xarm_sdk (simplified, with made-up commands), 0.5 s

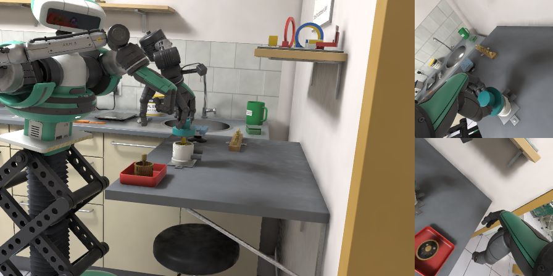R 534 -286 180, 0 1 -100, 97 26 1, 70, tips 15 4 124, 24 89 126, 6 89 125, -10 40 66, -22 39 59. L 500 -15 138, 0 0 -100, -11 -99 0, 32, tips 15 -24 124, 21 -71 125, 4 -71 125, -12 -65 122, -28 -67 109. Base. Camera 893 -1155 348, -26 94 -21, 96 28 6
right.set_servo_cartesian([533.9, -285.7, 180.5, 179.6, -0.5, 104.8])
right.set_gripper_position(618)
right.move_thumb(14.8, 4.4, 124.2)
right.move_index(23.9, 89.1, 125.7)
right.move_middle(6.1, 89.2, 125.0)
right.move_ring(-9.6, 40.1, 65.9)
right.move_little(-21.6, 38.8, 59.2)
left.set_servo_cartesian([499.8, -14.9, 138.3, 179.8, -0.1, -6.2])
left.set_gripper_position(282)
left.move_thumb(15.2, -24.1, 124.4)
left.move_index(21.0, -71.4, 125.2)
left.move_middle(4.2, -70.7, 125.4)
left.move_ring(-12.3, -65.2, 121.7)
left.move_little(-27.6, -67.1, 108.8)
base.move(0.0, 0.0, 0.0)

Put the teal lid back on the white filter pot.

right.set_servo_cartesian([534.0, -285.3, 180.0, 179.6, -0.5, 104.9])
right.set_gripper_position(617)
right.move_thumb(15.2, 4.7, 124.1)
right.move_index(23.8, 89.3, 125.7)
right.move_middle(6.0, 89.4, 125.1)
right.move_ring(-9.6, 40.1, 66.0)
right.move_little(-21.0, 38.8, 58.4)
left.set_servo_cartesian([499.3, -14.2, 127.6, 179.8, -0.1, -6.1])
left.set_gripper_position(151)
left.move_thumb(16.9, -50.1, 116.5)
left.move_index(20.2, -54.7, 120.5)
left.move_middle(4.7, -60.9, 122.4)
left.move_little(-27.6, -67.0, 108.7)
base.move(0.1, 0.1, 0.0)
